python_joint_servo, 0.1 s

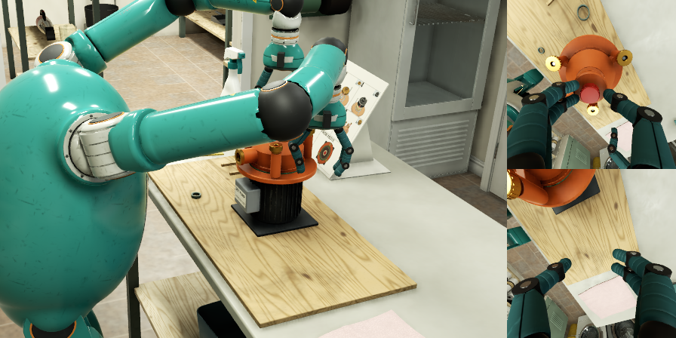R joints 112 73 -84 101 110 -91 72, 461 -235 225, 0 0 -100, 93 -36 0, 59, tips 0 -39 145, 12 38 147, -12 37 147. L joints 130 30 -87 69 -58 93 28, 462 -47 293, 0 0 -100, 79 -61 0, 35, tips 0 26 145, 12 -26 147, -12 -26 147. Torso joints 473. Base. Camera -228 -1359 813, 39 82 -42, 91 -42 4
right.servo_j([1.960, 1.268, -1.468, 1.756, 1.928, -1.593, 1.263])
right.gripper.move(0.059)
right.move_thumb(0.000, -0.039, 0.145)
right.move_index(0.012, 0.038, 0.147)
right.move_middle(-0.012, 0.037, 0.147)
left.servo_j([2.266, 0.525, -1.521, 1.210, -1.019, 1.620, 0.488])
left.gripper.move(0.035)
left.move_thumb(0.000, 0.026, 0.145)
left.move_index(0.012, -0.026, 0.147)
left.move_middle(-0.012, -0.026, 0.147)
torso.move(0.473)
base.move(0.000, 0.000, 0.000)

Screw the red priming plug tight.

right.servo_j([1.957, 1.266, -1.470, 1.754, 1.927, -1.591, 1.262])
right.gripper.move(0.060)
right.move_thumb(0.000, -0.038, 0.145)
right.move_index(0.012, 0.039, 0.146)
right.move_middle(-0.012, 0.038, 0.147)
left.servo_j([2.311, 0.529, -1.606, 1.212, -0.949, 1.574, 0.953])
left.gripper.move(0.034)
left.move_index(0.012, -0.025, 0.147)
